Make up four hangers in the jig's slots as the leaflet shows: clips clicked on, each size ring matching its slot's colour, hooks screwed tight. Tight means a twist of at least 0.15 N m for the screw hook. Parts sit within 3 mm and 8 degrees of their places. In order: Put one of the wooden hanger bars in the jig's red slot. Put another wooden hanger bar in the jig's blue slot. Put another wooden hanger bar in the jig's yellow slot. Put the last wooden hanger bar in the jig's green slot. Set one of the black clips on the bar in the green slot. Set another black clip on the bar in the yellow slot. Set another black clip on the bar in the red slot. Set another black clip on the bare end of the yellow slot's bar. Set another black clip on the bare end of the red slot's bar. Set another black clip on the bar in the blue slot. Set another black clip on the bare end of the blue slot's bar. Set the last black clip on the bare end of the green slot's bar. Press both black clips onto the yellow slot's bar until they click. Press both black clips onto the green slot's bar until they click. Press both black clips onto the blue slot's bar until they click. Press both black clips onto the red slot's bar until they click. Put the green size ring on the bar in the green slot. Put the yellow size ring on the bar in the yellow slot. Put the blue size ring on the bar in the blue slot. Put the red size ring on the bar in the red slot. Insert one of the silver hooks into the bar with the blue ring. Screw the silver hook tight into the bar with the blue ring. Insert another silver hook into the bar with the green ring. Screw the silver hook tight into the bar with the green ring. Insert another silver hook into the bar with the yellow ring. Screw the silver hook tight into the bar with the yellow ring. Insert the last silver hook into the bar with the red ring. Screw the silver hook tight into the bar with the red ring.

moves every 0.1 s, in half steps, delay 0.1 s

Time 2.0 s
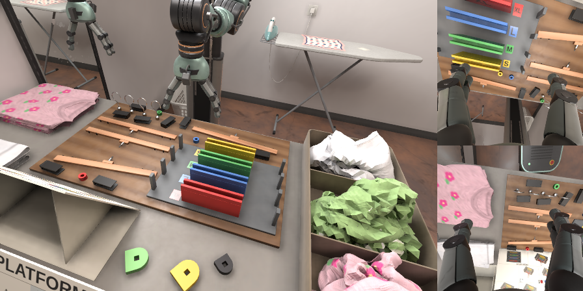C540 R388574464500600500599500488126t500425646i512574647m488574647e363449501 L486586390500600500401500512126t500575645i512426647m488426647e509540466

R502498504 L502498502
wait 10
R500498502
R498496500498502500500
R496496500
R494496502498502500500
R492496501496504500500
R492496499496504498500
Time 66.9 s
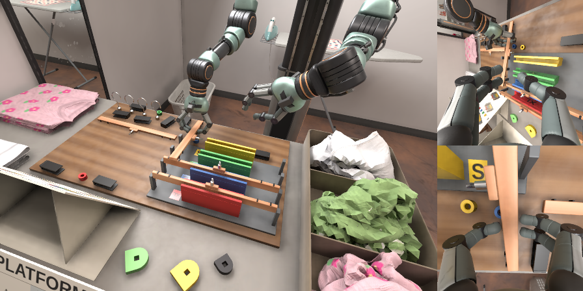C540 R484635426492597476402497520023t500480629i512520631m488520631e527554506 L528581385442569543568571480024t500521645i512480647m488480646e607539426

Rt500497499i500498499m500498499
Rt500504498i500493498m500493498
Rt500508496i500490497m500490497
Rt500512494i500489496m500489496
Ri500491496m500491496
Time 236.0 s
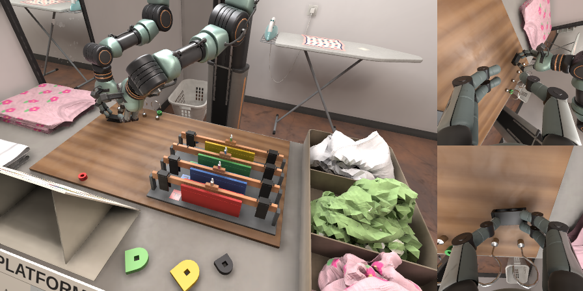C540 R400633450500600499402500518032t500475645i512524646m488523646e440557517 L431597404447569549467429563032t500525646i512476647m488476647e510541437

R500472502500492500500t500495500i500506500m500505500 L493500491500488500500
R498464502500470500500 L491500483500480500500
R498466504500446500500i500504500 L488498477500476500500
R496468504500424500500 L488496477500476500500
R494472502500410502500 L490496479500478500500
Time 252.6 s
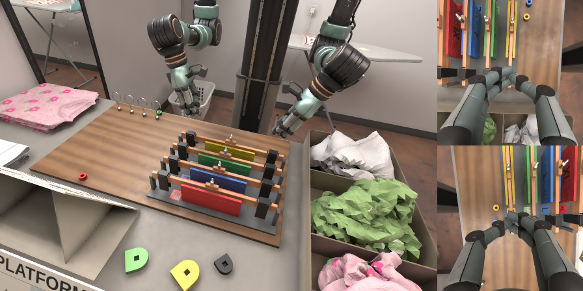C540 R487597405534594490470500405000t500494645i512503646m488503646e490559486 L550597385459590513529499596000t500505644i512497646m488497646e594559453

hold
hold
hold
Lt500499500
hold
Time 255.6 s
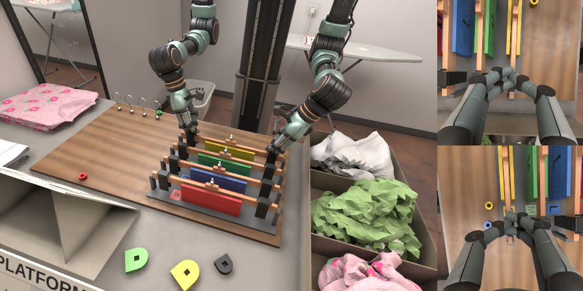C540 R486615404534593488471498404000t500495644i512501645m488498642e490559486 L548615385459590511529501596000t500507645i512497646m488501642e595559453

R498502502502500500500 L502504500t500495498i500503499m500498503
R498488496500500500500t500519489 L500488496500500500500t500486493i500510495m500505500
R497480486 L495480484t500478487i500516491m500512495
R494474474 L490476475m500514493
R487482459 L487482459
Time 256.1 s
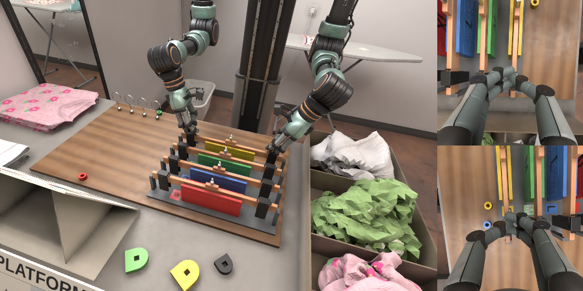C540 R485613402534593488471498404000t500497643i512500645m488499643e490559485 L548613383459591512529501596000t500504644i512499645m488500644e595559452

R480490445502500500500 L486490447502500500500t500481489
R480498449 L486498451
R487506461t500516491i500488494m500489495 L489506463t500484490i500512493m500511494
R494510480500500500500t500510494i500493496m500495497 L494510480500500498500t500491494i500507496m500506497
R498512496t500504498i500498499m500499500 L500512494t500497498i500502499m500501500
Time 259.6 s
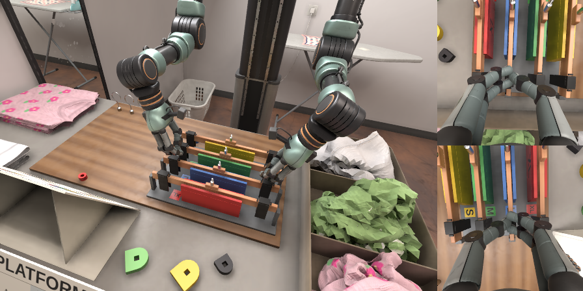C540 R476612373535593490471500404000t500494644i512502646m488500644e478553456 L539612354460591513529500596000t500507644i512496646m488497645e587553423

R500514502 L500516502
R500516498m500501501 L500516498t500495497i500505498m500504498
R500520498 L500520498m500503499
R500522500i500499500 L502524500t500501500i500501500m500498502
R500522502m500504503 L502524502t500501500
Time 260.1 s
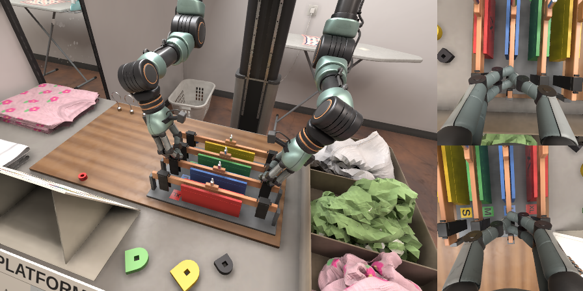C540 R476614372534593489471499404000t500492644i512503646m488500643e478552455 L539614353459590512529501596000t500506643i512498646m488499643e587552421

Rt500503499m500504503
Rt500512494i500492496m500497500
Rt500520489i500486492m500491497
Rt500522488i500485491m500489496
R500514506 L504516506
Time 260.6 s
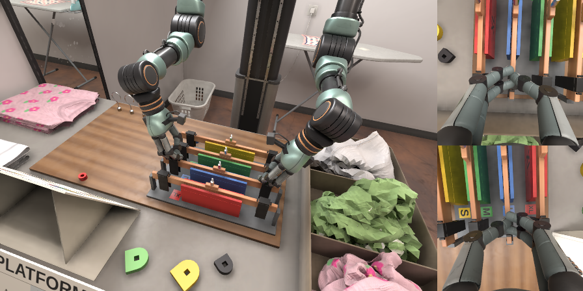C540 R476615372534593488471499404000t500494643i512500645m488498641e478552454 L538615353459591512529501596000t500509644i512498646m488502641e586552421

R500498502 L502500502
R498484494500500500500m500490497 L500486494500500500500
R495476484t500519489m500488495 L495478482
R492476475 L492476475
R486482457500500500500t500519489 L489482459500500500500
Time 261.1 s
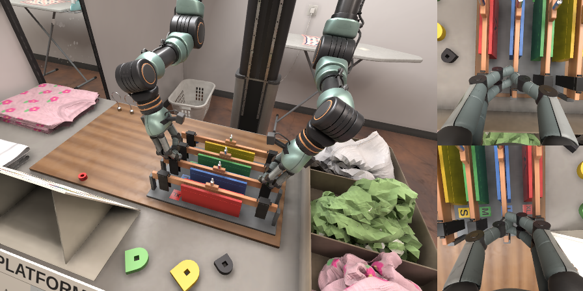C540 R475612369534593489471499404000t500496643i512500644m488498643e477551451 L537612350459591512529500596000t500508644i512498646m488497646e585551418

R484492447 L486492449t500494497i500504498m500504498
R484500451502500500500 L488500453t500485492i500511494m500511494
R489506465t500515491i500489494m500491495 L491506465t500486493m500511495
R495510484t500509495i500494497m500496498 L497510482500500498500t500494498i500504498m500505499
R500512498t500503499i500499500m500501501 L500512498t500502501i500499500m500499501
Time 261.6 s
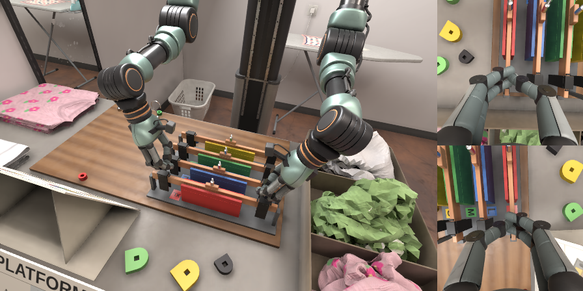C540 R471612357534593490471501404000t500496643i512500645m488499643e472542439 L534612338460591513529500596000t500504642i512499645m488499645e582543405

R500514504t500498500i500503501m500504502 L500514504t500503501i500498501m500498501
R500514504m500504502 L500514502
R500516500 L500518500
R500520500 L500524500
R498524500t500500499m500505503 L502526502502500500500
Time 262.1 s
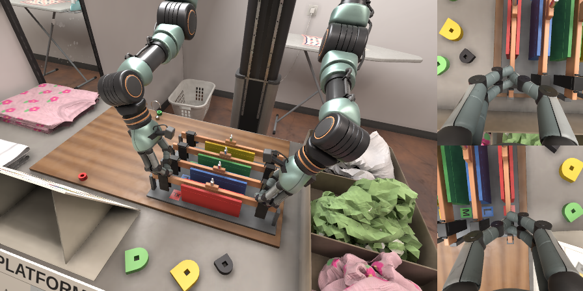C540 R471615356534593489471500404000t500493644i512503646m488499642e472540436 L534614337460591512529501596000t500508643i512497646m488500643e581540403

R498524502t500502500i500499500m500505504 L502526504i500501500
Rt500511495i500492496m500499501
R500524504t500520490i500486493m500492498 L504524506
Rt500522488i500485492m500490496
Lm500494505
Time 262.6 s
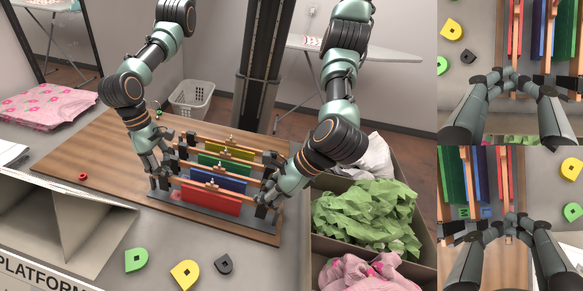C540 R471615355534593489471499404000t500495643i512500644m488497641e471539435 L533615336460591512529501596000t500509644i512498646m488503641e580539401

R500516504 L504518506t500497499i500501499m500494504
R498498500 L502506500t500488495i500508496m500501501
R498476496t500518490m500492497 L498492496500500500500t500480490i500514492m500508498
R494458498500502500500t500507496i500498498m500501501 L498480496t500478488i500515491m500510496
R487450509500508500500t500490501i500514501m500515503 L502468502t500480489i500514492m500512495
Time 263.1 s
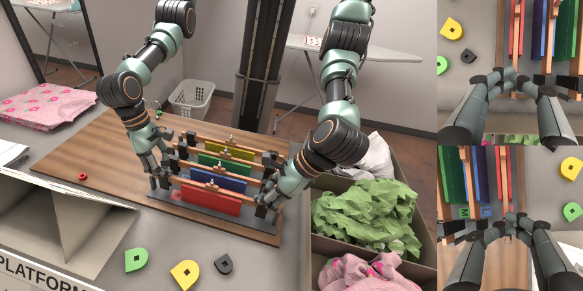C540 R471613355534594490471501404000t500496643i512500644m488498642e471540435 L533615335460591512529500596000t500506643i512500645m488501643e580540401

R472464528504516500500t500482502i500517501m500524504 L508460505m500512494
R455482540508524499500t500481503 L512454501
R436504551510532499500t500487502i500514502m500515502 L518450495
R422522558512538499500 L525448490i500512493
R419532563512540501500 L529450490t500488494i500508496m500507497
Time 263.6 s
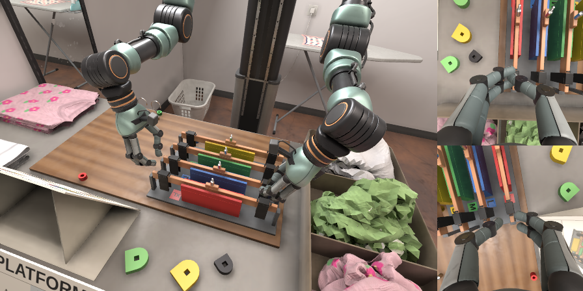C540 R458608363532594489451506413026t500477646i512519646m488521647e464546447 L536603334460591511529501596000t500504643i512500645m488501644e584542403

R419532567512540501500 L527454492t500495497i500503498m500502499
R420530573512542501500i500501500 L526458496t500501500i500498501m500497502
R418526579512542503500 L524460498t500502500i500497501m500496502
R420520577512540503500 L518470501m500496502
R422518577512540503500 L514478501t500501500
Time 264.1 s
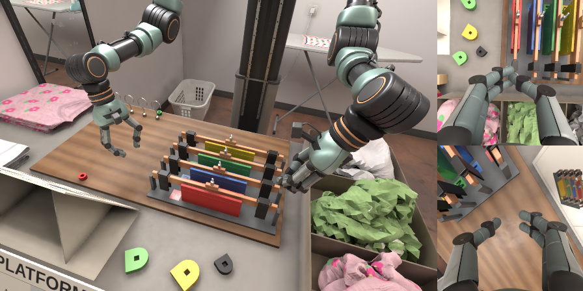C540 R437616380526596489423514437030t500476646i512523647m488523647e454548459 L543592332460591512529501596000t500506644i512498646m488499645e587542402

R422514579510542505500 L510484501
R422508583511542507500 L508488499
R423502585511542507500
R425496584510542505500 Lt500499500i500501500m500501500
R429490584510542505500 Lt500490495i500508496m500508496
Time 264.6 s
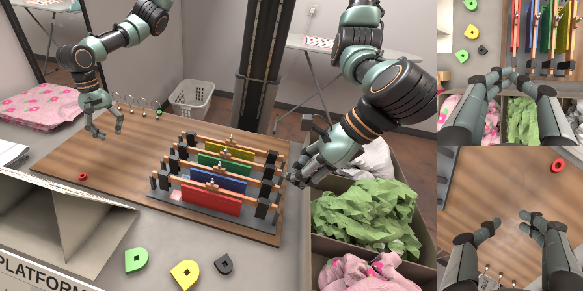C540 R413619404517598490404514478030t500476646i512523647m488523647e440545481 L545588331460591512529501596000t500507644i512497646m488496646e589541402

R429484584511542507500 Lt500482490i500515492m500514492
R429478586511542509500 Lt500484491i500513493m500513493
R434472582509544509500 Lt500492496i500507497m500507497
R438466579509544509500 Lt500499500i500501500m500501500
R446462573509540507500 Lt500504501i500498501m500497501
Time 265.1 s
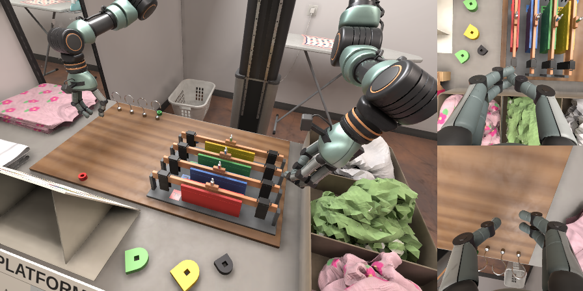C540 R395615425508600494401508515030t500476646i512523647m488523647e430537495 L545588332460591512529500596000t500503642i512499645m488499645e589541402

R457464560509534507500 Lt500503501
R467468545506528505500 Li500499500
R480478530504520504500
R489484517502512504500
R499490508 Lm500501500
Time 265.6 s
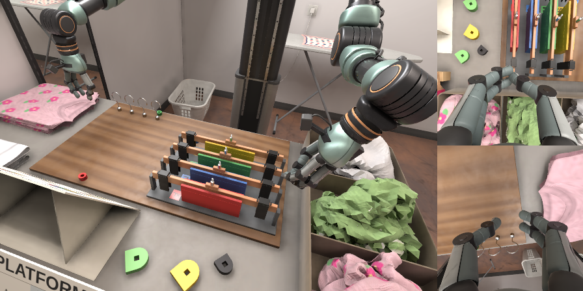C540 R383606439500600500411500545030t500476646i512523647m488523647e420523506 L545588332460591512529500596000t500506643i512497646m488496646e589541401

hold
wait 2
R502498502 Lt500500501
Li500501500m500501500
L504498504t500499500
L506498504
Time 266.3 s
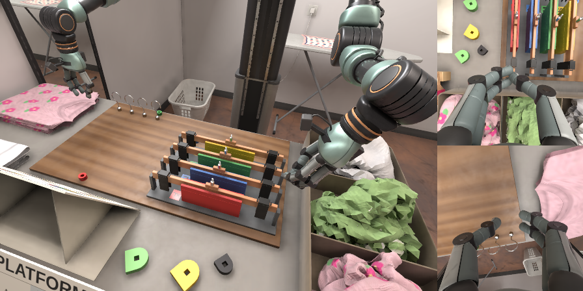C540 R383606440500600500411500545030t500476646i512523647m488523647e420523507 L545588332460591512529501596000t500506644i512497646m488496646e589541402

hold
Lm500502499
L502500502
Lt500499500 B499501500
B495507500
B487516500
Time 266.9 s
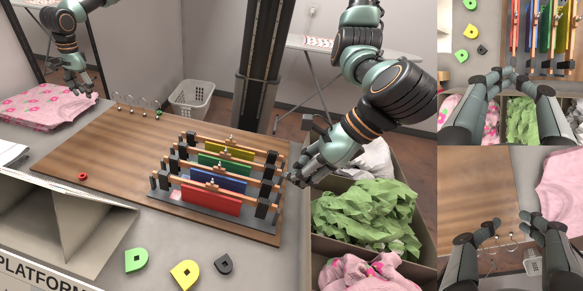C540 R383606440500600500411500545030t500476646i512523647m488523647e420523507 L545588332460591512529500596000t500506644i512497646m488497646e590542402

B478525500
B471534500
B466541500
B462545501
B459548501
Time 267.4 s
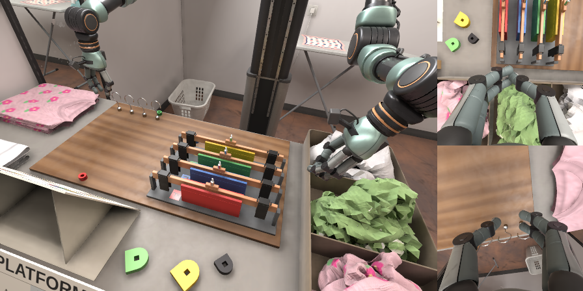C540 R401606447500600500411500545030t500476646i512523647m488523647e437522515 L563588339460591512529501596000t500506644i512497646m488497646e608542410

B459549500
B461546500
B463543500
B469537500
L498498500 B474531500
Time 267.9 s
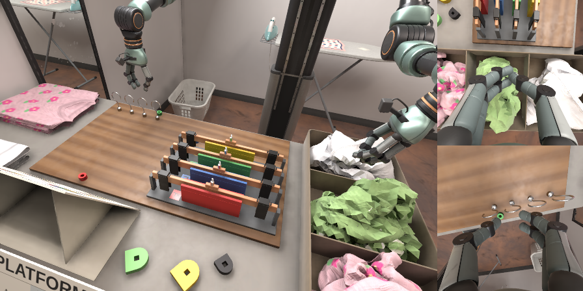C540 R435605461500600500411500545030t500476646i512523647m488523647e473523529 L597588354460591512529501596000t500506644i512497646m488497646e643541424

B482522501
B490512501
hold
hold
hold
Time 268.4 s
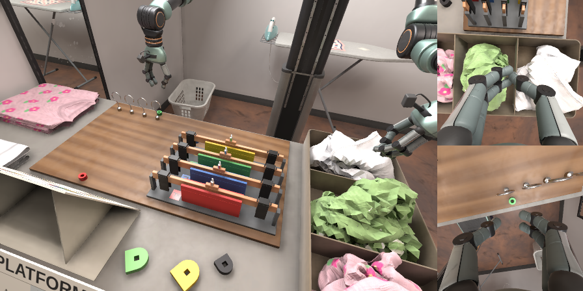C540 R445605465499600500411499545030t500476646i512523647m488523647e481523532 L608588358459591512529501596000t500506644i512497646m488497646e651541427

hold
hold
hold
hold
hold
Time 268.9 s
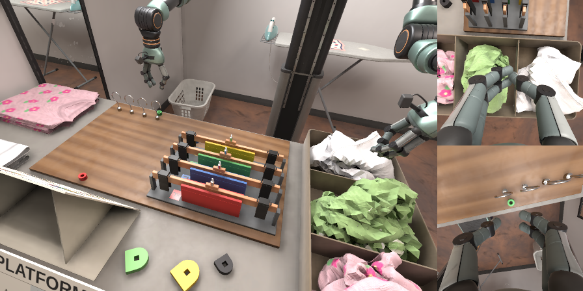C540 R444605465500600500411500545030t500476646i512523647m488523647e480523532 L607588358460591512529501596000t500506644i512497646m488497646e651542428

hold
hold
R498510502
R496524504498502502500
R496544502
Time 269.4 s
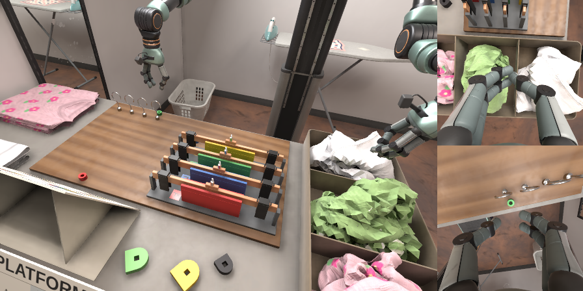C540 R443607465500600500411500545030t500476646i512523647m488523647e481524531 L606588357460591512529501596000t500506644i512497646m488497646e650541428

R496560502
R502564502500500500500
R508556501
R510540501500498500500
R510524501
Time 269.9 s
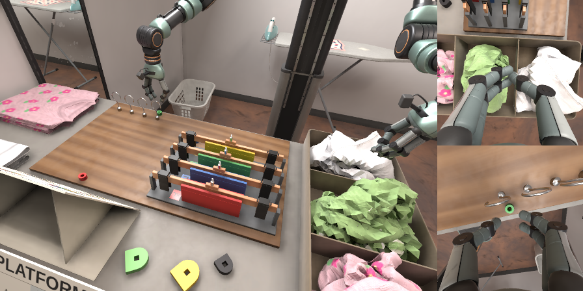C540 R443622465500600500411500546030t500476646i512523647m488523647e488534525 L606588357460591512529500596000t500506644i512497646m488497646e650542428

R506508502
hold
hold
hold
R502496502502500500500
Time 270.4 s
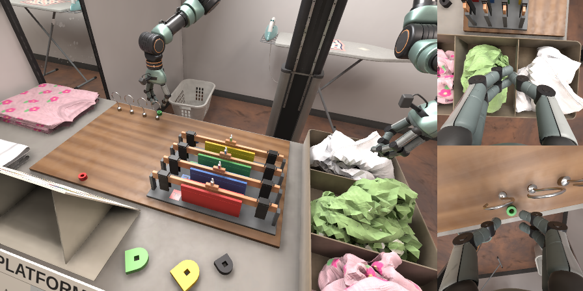C540 R444626465500600500411500545030t500476646i512523647m488523647e490536523 L606588358460591512529501596000t500506644i512497646m488497646e650542428

R502498502
R502510502
R500522502
R500534500
R502540500498502502500
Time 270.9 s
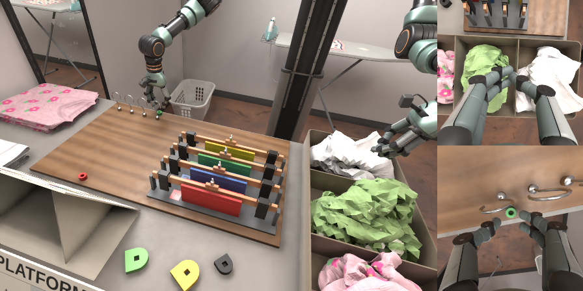C540 R443630465500600500411500545030t500476646i512523647m488523647e491538519 L606588358460591512529501596000t500506644i512497646m488497646e650542428

R504534502
R502526502t500505500i500495500m500496500
R502516502500498500500t500506500m500495500
R504510502t500506500i500495500m500495500
Rt500506500i500494500m500495500
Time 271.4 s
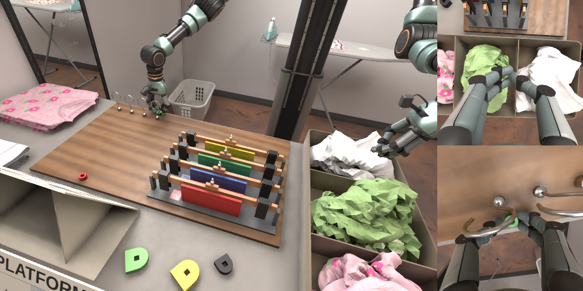C540 R443637465500600500411500545022t500480646i512519647m488520647e493540515 L606588358460591512529501596000t500506644i512497646m488497646e650542428

R502500500t500506500i500495500m500495500
Rt500506500i500494500m500495500
Rt500500499i500500499m500495500
Rt500503499i500497499m500498500
Rt500507497i500494498m500496498
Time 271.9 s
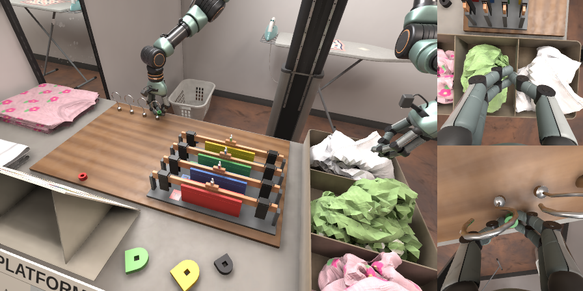C540 R444638465500600500411500545015t500483646i512517647m488515647e494541514 L607588358460591512529501596000t500506644i512497646m488497646e650542428

Rt500512496i500491497m500495497
R502498502t500512495i500491497m500493497
hold
R500498502t500510496
hold
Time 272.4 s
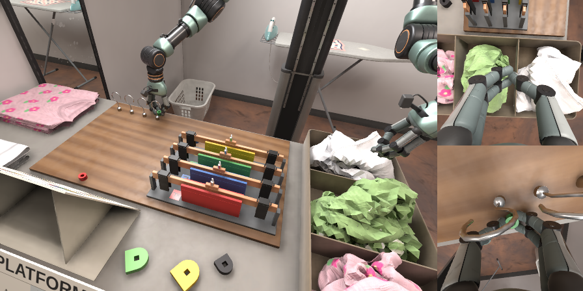C540 R443638465500600500411500545012t500486645i512515647m488515646e494541514 L607588358460591512529501596000t500506644i512497646m488497646e650542428

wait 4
R504496502
hold
hold
hold
R502484500
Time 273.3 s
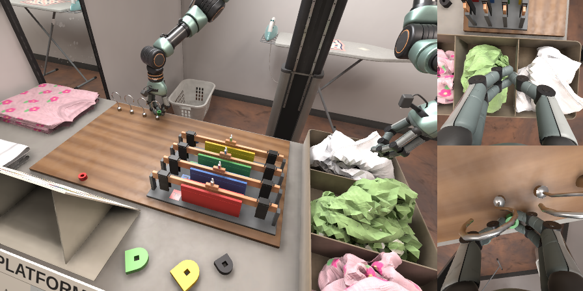C540 R444638465500600500411500545012t500486645i512515647m488515646e494541514 L606588358460591512529501596000t500506644i512497646m488497646e650542428

R502470500
R500452502
R500432502
R502412504
R502400502
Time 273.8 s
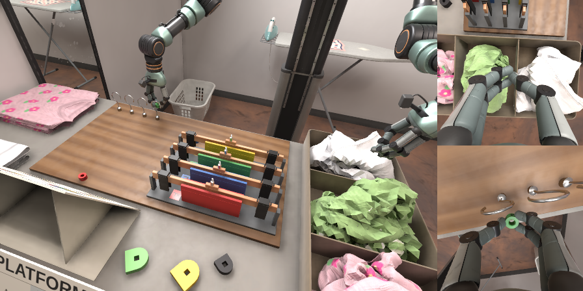C540 R443623465500600500411500545012t500486645i512515647m488515646e489535524 L606588358460591512529500596000t500506644i512497646m488497646e650542428

R500402498500502500500
R499416492500504500500
R506440479498506500500
R517464465498506498500
R530490447498508498500
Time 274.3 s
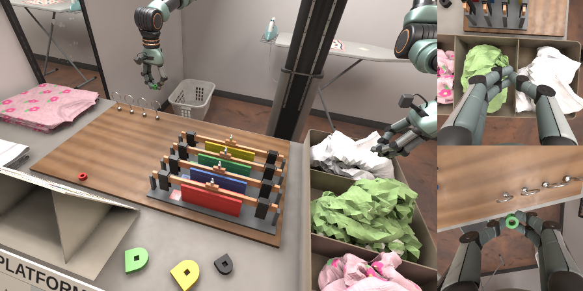C540 R444605462499600499412500548012t500486645i512515647m488515646e481525530 L606588358460591512529501596000t500506644i512497646m488497646e650541428

R539512433498510500500
R550524420498510498500
R557524411498508498500
R563518407500506498500
R569508406
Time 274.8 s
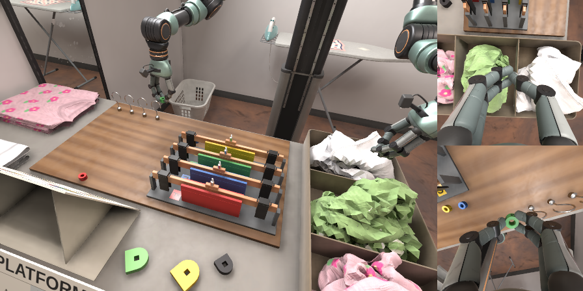C540 R456609440501600498417502555012t500486645i512515647m488515646e491539514 L606588357460591512529501596000t500506644i512497646m488497646e650542428

R573498408500500498500
R573492410500500498500
R575484410500498498500
R575476412
R575468416502496500500
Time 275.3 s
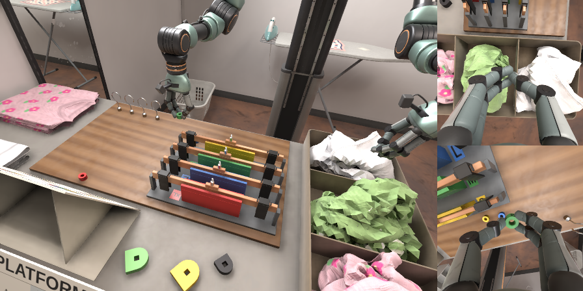C540 R478607412503600498416504555012t500486645i512515647m488515646e509546486 L607588358460591512529501596000t500506644i512497646m488497646e651542428

R574464422502496500500t500509497m500492497
R574460424500494500500
R578456425500494502500
R577456430502494502500
R577460432500492502500
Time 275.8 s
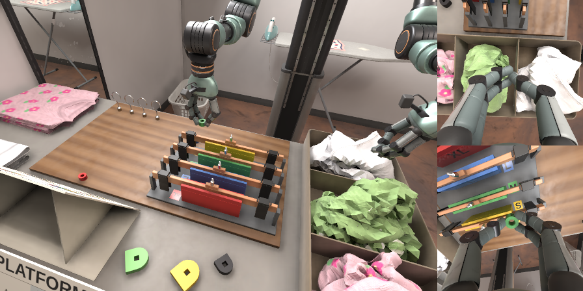C540 R496598393503600500414503551012t500485646i512515647m488514646e520543470 L607588357460591512529501596000t500506644i512497646m488497646e651542428

R568474442500492504500
R558490453500494504500
R544512468500496502500
R529532484498496502500
R516544495
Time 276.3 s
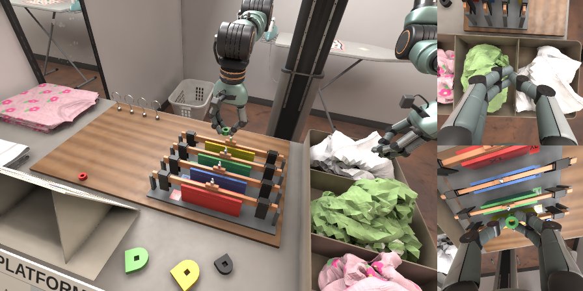C540 R512596379500600501411500546012t500485646i512515647m488514646e532536457 L607588357460591512529501596000t500506644i512497646m488497646e651542428

R504548502
R500538504
R500526504
R500510502500500500500
hold
